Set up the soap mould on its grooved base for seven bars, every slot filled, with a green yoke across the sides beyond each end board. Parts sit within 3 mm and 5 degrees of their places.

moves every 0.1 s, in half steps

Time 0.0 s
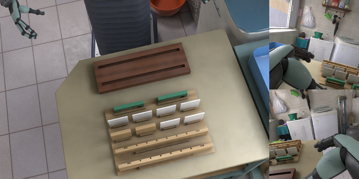C567 R401747424582554482485490402081t513490603i518589604m503590605e356748524 L539747451442544432433521571080t513510603i518411604m503411605e542747569

R500498500 L500498500
B505501504
B517503514
B532505527
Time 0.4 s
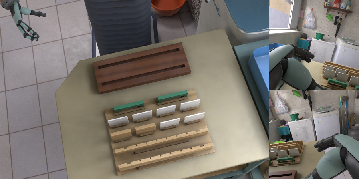C567 R404746420583554484488490401081t513490603i518589604m503590605e356748518 L542746450444544430431521569080t513510603i518411604m503411605e541747567

B544507537
B551509543
B551509543
B545508539
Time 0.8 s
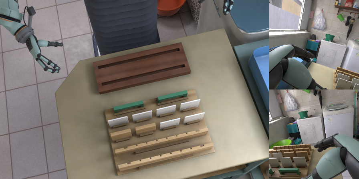C567 R424748388584555496501491400081t513490603i518589604m503590605e363748485 L556748436453545424422520560080t513510603i518411604m503411605e541748556

B535506530
B520503517
hold
hold
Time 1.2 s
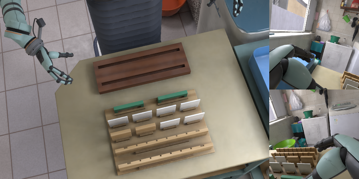C567 R432747381584555499505491401081t513490603i518589604m503590605e368748470 L562747435456544422420520556080t513510603i518411604m503411605e541747552

hold
hold
hold
hold
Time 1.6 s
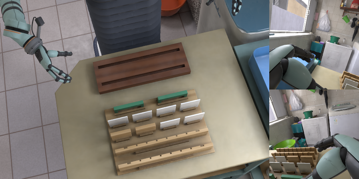C567 R432747381584554499505491401081t513490603i518589604m503590605e368748470 L562747435456544422420521556080t513510603i518411604m503411605e541747551

hold
hold
hold
L498498499
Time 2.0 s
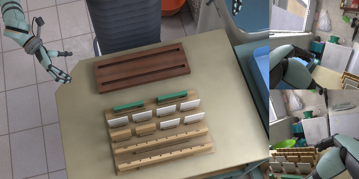C567 R431747381584554499505490401081t513490603i518589604m503590605e368748470 L561747435456544422420521556080t513510603i518411604m503411605e541747551

L493498488498504504500
L480498468497512507500
L465498448495518511500
L449498430493526514500
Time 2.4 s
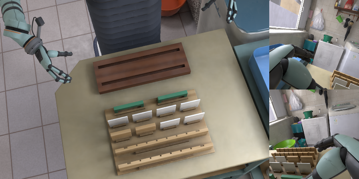C567 R431747381584554499505490401081t513490603i518589604m503590605e368748470 L555747426446538425425517564080t513510603i518411604m503411605e545750546

L433494418495532515500
L419490409495538515500
L408486404498544514500
L404484404502548510500e585496370
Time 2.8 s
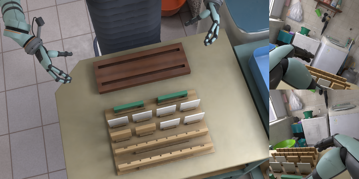C567 R432747381584554499505490401081t513490603i518589604m503590605e368748470 L535745407422529445446512583080t513510603i518411604m503410605e558755525

L406484409505548503500e585478361
L416486414511544496500e579460356
L432486419513538491500e572442355
L452484424514532484500e565424362
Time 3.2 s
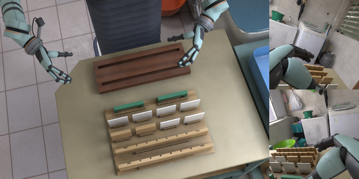C567 R432748381584555499505491401081t513490603i518589604m503590605e368748470 L518743389410536474475506597080t513510603i518411604m503410605e575747494

L475482426515524478500e557410374
L501476428514516476500e547400390
L522468431512508475500e537396407
L538460434509500476500e530396426
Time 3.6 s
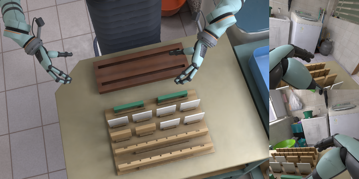C567 R432747381584555499505491401081t513490603i518589604m503590605e368748470 L519739373416553488485500599080t513510603i518411604m503410605e585727469

L548456441506494478500e524402445
L550454450504492482500e517416459
L545454461502492486500e511430472
L535462472501492489500e507448481
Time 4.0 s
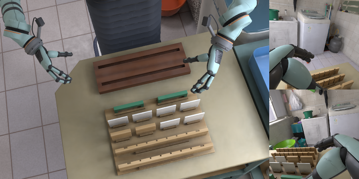C567 R432747381584554499505491401081t513490603i518589604m503590605e368748470 L529730362424563485480499598080t513510603i518411604m503410605e589708460

L524472482499494493500e503466488
L512486493
hold
hold
hold
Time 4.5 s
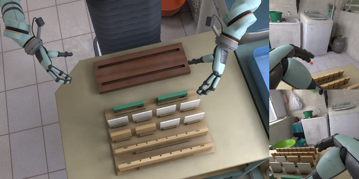C567 R432747381584554499505491401081t513490603i518589604m503590605e368748470 L531728360425564483478500598080t513510603i518411604m503410605e589704458

hold
L498496504
L499494506
hold
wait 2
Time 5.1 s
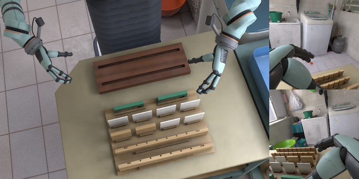C567 R432747381584554499505491401081t513490603i518589604m503590605e368748470 L531728361425564483478500598080t513510603i518411604m503410605e590703459

R504496500
R519492493501496498500
R543486485503490495500e502492454
R569480475503484493500e501482428
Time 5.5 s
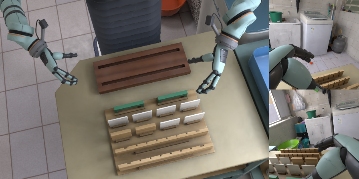C567 R438746379585552504510492401081t513490603i518589604m503590605e368748465 L531728361425564483478500598080t513510603i518411604m503410605e590703459

R589476466503480493500e507474404
R600472461506478496500e511462386
R601470459506480501500e516444377
R594468456506482507500e518426378
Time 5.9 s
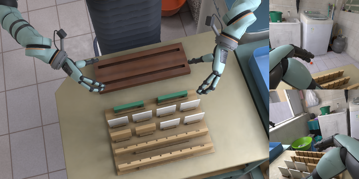C567 R460740370584550520526496403081t513490603i518589604m503590605e370740442 L531728360425564483478500598080t513510603i518411604m503410605e590703459

R578468451504488511500e519412383
R557466445502496514500e519404398
R533464438501502516500e518400414
R514462436499508515500e514402432
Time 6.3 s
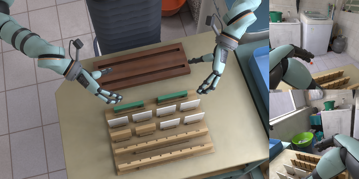C567 R471734357578558524529501404081t513490603i518589604m503590605e374719420 L532728361425564483478500598080t513510603i518411604m503410605e590703459

R499462440496510514500e512414450
R491464449495510511500e509430467
R489472466497510507500e508452479
R492484483e505476489
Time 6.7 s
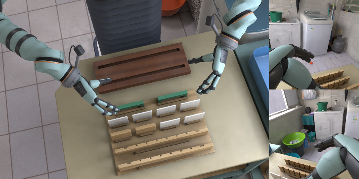C567 R470728347575564517522501402081t513490603i518589604m503590605e376704412 L532728361425564483478500598080t513510603i518411604m503410605e590703459

R497492496497502501500
hold
R499496502
hold
R501498503 L499500502
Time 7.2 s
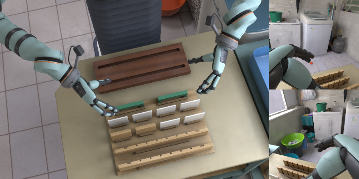C567 R470728346575564517522500402081t513490603i518589604m503590605e376703411 L532728361425564483478500598080t513510603i518411604m503410605e590703459

R501508503e505514498 L499508502e497514496
R499520502e504530497 L499520502e498530495
R499534502502500501500e503544495 L499532502e501544494
R499544502e501552494 L500542500502500501500e503550495
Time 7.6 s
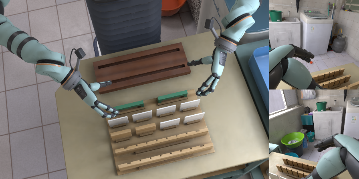C567 R470734346575564517522501402081t513490603i518589604m503590605e376709411 L531733361425564483478500598080t513510603i518411604m503410605e590709458

R500550500e500556496 L500550500e501556494
R499544502e501552494 L499544502e503552495
R500536504e499546493 L498538504e504546495
R500534504e499544493 L498536504e505544494
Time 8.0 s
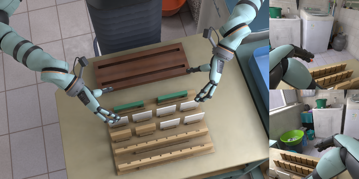C567 R470744346575564517522501402081t513490603i518589604m503590605e375720410 L531744360425564484478499598080t513510603i518411604m503410605e591720458

R501538503e500544491 L501538503e505544494
R501540503e500546491 L499538502e505546494
R499538502e498546490 L499538502e505546494
R499536502e498546490 L499538502e506546492
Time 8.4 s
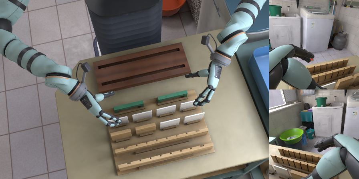C567 R470754346575564517522501402081t513490603i518589604m503590605e374730409 L532753360425564484478499598080t513510603i518411604m503410605e593730457

R499534502e498546490 L498536504e506546492
R499536502e498544490 L499534502e506546492
R500534504e496542489 L499532502e506544492
R500534504e496544489 L498534504e508544493
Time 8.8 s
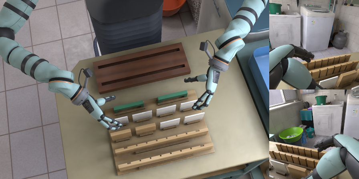C567 R470762346575564517522501402081t513490603i518589604m503590605e373739407 L532762360425564484478499598080t513510603i518411604m503410605e594740456

R500534504e496546489 L498534504e508544493
R499530502e496544489 L501528503e509542491
R499518502e495536487 L500518504e511538492
R500504504e498522490 L497506505498500499500e506522492
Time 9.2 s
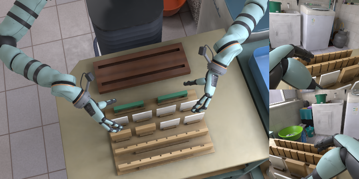C567 R470769346575564517522501402081t513490603i518589604m503590605e371748405 L532769360425564484478499598080t513510603i518411604m503410605e597749455

R500496504498500499500 L498496504
hold
hold
hold
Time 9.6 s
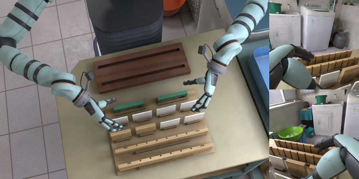C567 R470769347575564516522500402081t513490603i518589604m503590605e371749405 L531768361425564483478500598080t513510603i518411604m503410605e598749455

hold
R506504483t500505501i500495501m500494500 L504506482t500495501i500505501m500506500
R512510466t500511501i500489501m500489500 L508510464t500489501i500511501m500511500
R516516448i500488501m500488500 L510516445i500512501m500512500
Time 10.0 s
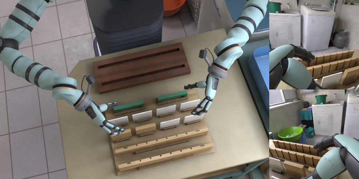C567 R471770343575564517522500402077t513494604i518584605m503585605e374750403 L532770357425564484478500598077t513506604i518416605m503416605e596750452

R521520432t500512500i500488500m500488500 L515520430t500488500i500512500m500512500
R525524419t500512500i500489500m500488500 L519524416t500489500i500511500m500512500
R526524411499500502500t500512500i500489500m500488500 L520528410t500488500i500511500m500512500
R526526417t500513500i500489500m500488500 L518528414t500487500i500511500m500512500
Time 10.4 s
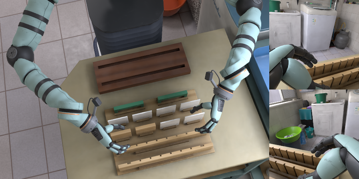C567 R476776325575564518523501403048t513508605i518569606m503570605e389753395 L536776339425564484479499598048t513492605i518431606m503430605e586753440

R527528429t500503500i500499500m500499500 L513530425t500496500i500504500m500505500
R525532446t501513498i500492499m500496499 L504532440t500491499i500505499m500503499
R522532462t500501500i500495500m500496500 L497530454t500501500i500503500m500502500
R518526475t500503500m500495500 L495526469t500497500i500504500m500504500
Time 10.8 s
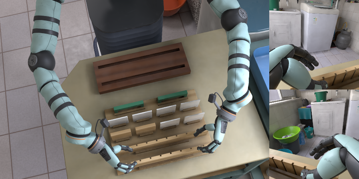C567 R482783312575564518523501403031t513519604i518561605m504564605e407755391 L538783324425564484479499598033t513483604i518438605m504437605e572755428

R514522484t500498500i500499500m500498500 L494522480t500496500i500503500m500502500
R507510494t501513498i500492498m500497499 L495510491t501481495i500512497m500506498
R502502501t500501500i500500499m500498500 Lt500499500i500501500m500501500
Rt500506499i500496499m500497499 Lt501491498i500506499m500504500
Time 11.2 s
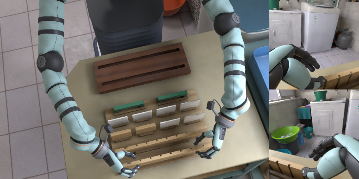C567 R484786309574564518523500403021t514524603i518555604m504560605e413755391 L537786321425564484478500598016t513473602i518446604m504442604e566755425

Rt499495501i500504501m500500501 Lt499508502i500494501m500499501
hold
hold
R499494506
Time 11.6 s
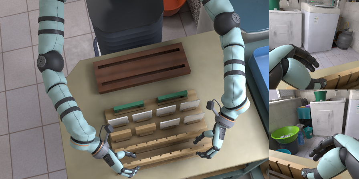C567 R484786309574565517522500403027t513520604i518559605m504560606e413755391 L537786321425564483478500598026t512480604i518441605m504441605e567755425

R498492508
hold
hold
hold
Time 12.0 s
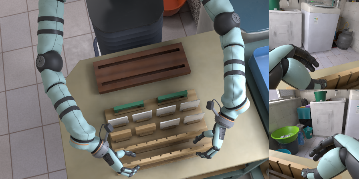C567 R484786309574565517522500403028t513519604i518559605m504560606e412755391 L537786321425564483478500598028t512481604i518440605m504441605e567755425

R498508504t500501500m500499500 L500508504t501497500i500503500m500502500
R498520504t501509498i500495499m500497499 L499520506t501492499
R500528504t500503500i500498500m500497500 L499528506t500498500i500501500
R500530504t500508499i500495499m500497499 L500528504t500495499i500502500m500502500
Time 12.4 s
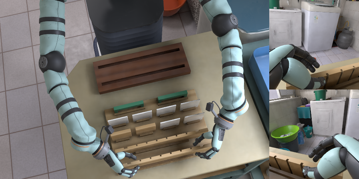C567 R484791309574565517522500403020t513524604i518557605m504557605e414757391 L537792321425564483478500598021t513477604i518442605m504443605e565757425

R498524504t501515495i500490497m500494498 L497522505t501486496i500509498m500505499
R499516506t500498500i500500501m500499500 L499516506t500498500i500501500m500501500
R499506506t500494501i500503501m500501500 L499508506t500504501m500499500
Rt499490503i500505502 Lt499509502
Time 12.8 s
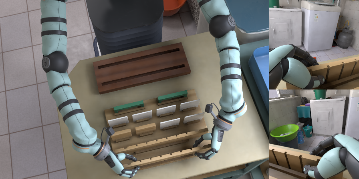C567 R483795309574564517522500403018t513525604i518556605m504556605e416759392 L537795321425564483478500598017t513474604i518445605m504444605e563759425

Ri500502500
R500496504t500498501m500501501 Lt500503500
hold
Rt500501500 Lt500499500
hold
L499494506
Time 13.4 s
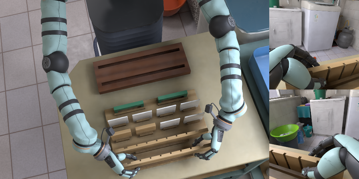C567 R484795309574565517522500403023t513522605i518557605m503557606e416759392 L537795321425564483478500598022t513478604i518444605m504443605e563759425

R499494506
L499494506
hold
hold
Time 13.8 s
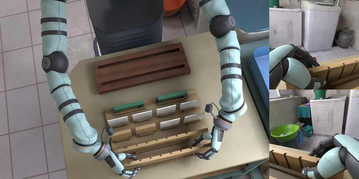C567 R484795309574565517522500403022t513522605i518557605m503557606e416759392 L537795321425564483478500598021t513478604i518444605m504443605e563759425

hold
Rt500506500i500496500m500494500 Lt500495500i500504500m500504500
hold
Rt500506500i500495500m500494500 Lt500495500m500504500
Rt500506499i500495500m500494499 Lt500495500i500504500m500504500
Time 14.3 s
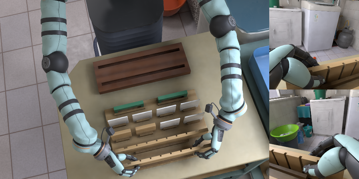C567 R484795309574565517522500403012t513528605i518552605m504551606e416759392 L537795321425564483478500598013t513473605i518447605m504447605e563759425

Ri500495500 Lt500496500i500504500m500504500
Rt500501499i500499500m500499499 Lt500496500m500504500
Rt501513496i499494498m500496498 Lt500499499i500499500m500499500
Rt503524490i499487494m500492496 Lt501486495i500506497m500503498
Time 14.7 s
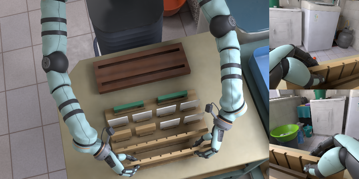C567 R484795309574565517522500403008t513530604i517550605m503550605e416759392 L537795321425564483478500598010t513472605i518449605m504449605e563759425

Rt504531485i499482491m501489495 Lt503476489i499514494m500507496
Ri499482491 Lt504470484i499519491m500510495
R497484505t503528486m501488495 L498484504i499519491
R497466505t503527487 L498466504m501510496
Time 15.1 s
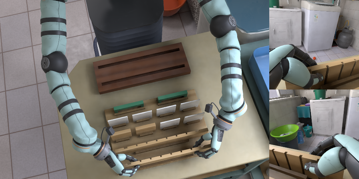C567 R484793309574565517522500402006t514531604i519550605m504550605e415759392 L537794321425564483478500598006t512468604i515450604m503450604e564759425

R497446505t502526487i498482492m499489495 L500444504i501519491
R499428506t502524488i498484493 L501428507
R496416514t501523490i498485494m500491496 L498418514i502520491
R492416532t501521491i497487495e449470496 L492416532
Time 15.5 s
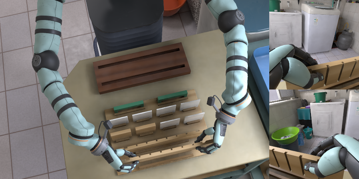C567 R483778311574565517522500402006t514531604i519550605m503549605e409754390 L537779323425565483478500598005t513468603i518450604m504450605e570754427

R485434555t501520491m501492496e429478506 L487432556e561478535
R481462579501500498500t501519492i498488495 L483462578e568488552
R478484594t501518492 L480484594t503473486i499519491m500510495
R479496596 L478496598
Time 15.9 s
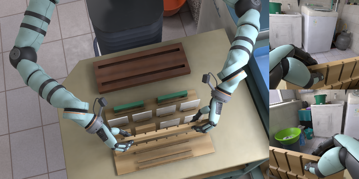C567 R479772328575565516521500402006t513531604i517550605m503549605e390751394 L533772340426565482477500597005t514468603i517450605m504450605e585751438

R477500595 L479498596
R477500595t502520491i500487494 L479500596t502474486
R477502595504498500500t502522490i500486494m501491496 L479502596504502502500
R477506595506498501500t502523490i500485494 L478506594507502503500
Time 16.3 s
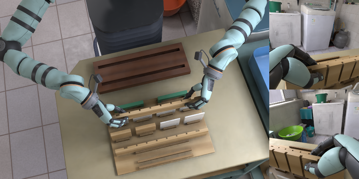C567 R475772348575564517521501402006t513531604i517550605m504549605e375751402 L528773360425564483477499597005t513468603i516450605m504450605e596751452

R476510593510498502500t502524489m501490495 L479512592512502503500
R478516589514498502500i499484493 L479516592514502502500
R479522587518498504500 L478520589516502503500
R479524587520498505500t501523490i499485494 L479524587520502505500
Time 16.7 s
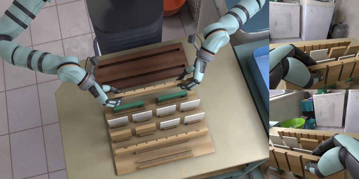C567 R470777368573564524521512403006t513531604i516550605m504549605e366750409 L524777380424564490478488597005t513468603i516450605m504450605e601750462

R478522585520498505500 L481524584520502505500
R481522579518498504500 L481524579517502506500
R483522569515498505500 L483524569515502505500
R484524557514500504500 L487526556514502502500
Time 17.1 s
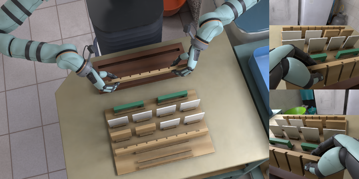C567 R466782384571563532521524405006t513531604i516550605m504549605e360748415 L520783396421562498479476595005t513468603i516450605m504450605e603750470

R489526541512500503500t501521491i501486494m500491496 L491526542512502503500
R494524526508498502500 L494524528508500502500
R498516514504498502500 L498518514504500500500
R498506508502500501500t501520491i499487494 L499508506
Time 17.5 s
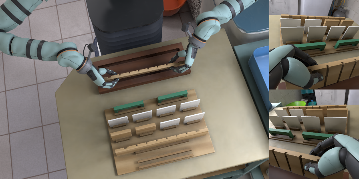C567 R465787389570562535521529407006t513531604i519549605m504549605e358750418 L519788401421561501479471593005t512468603i516450604m504450605e604751473

R498500504i498488495m500492496
Rt501520492
Rt501521491i499487495
R499500502496498498500t501522490i500486494m500491496 L498500504498500499500
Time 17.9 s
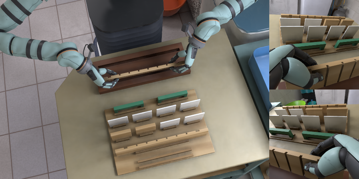C567 R465787389570562535521529407006t513531604i518550605m504549605e358750418 L519788401421561501479471593005t512468603i516450604m504450605e603752473

R498506504492498498500 L498506508493498497500
R496508503490498498500 L498506508490498498500
R499506502 L497506505
R499504502 L499506502
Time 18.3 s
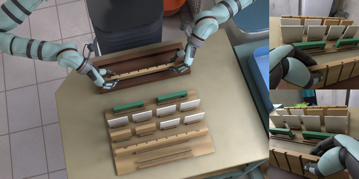C567 R465789389571563533522524406006t513531604i519549605m504549605e358753420 L518790402422562498478476595005t512468603i516450604m504450605e603755475

R499502502 L502504501
R500502500500502500500 L501502498
L502500496500502500500i500520491m500511494
R499498502500502500500 L502498496
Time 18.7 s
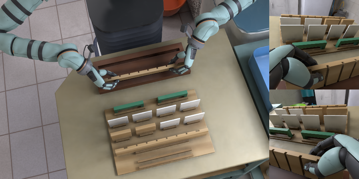C567 R465790389571563532521525405006t514531604i519549605m504549605e358753420 L519791401422562498479476595005t513469604i518450604m503450604e603755475

R501498503 L501500498499502502500
R503498504 L502500501t502472486i498517492m501510495
R505498503 L505500503500500500500
R505500503 Li496515493m501508496
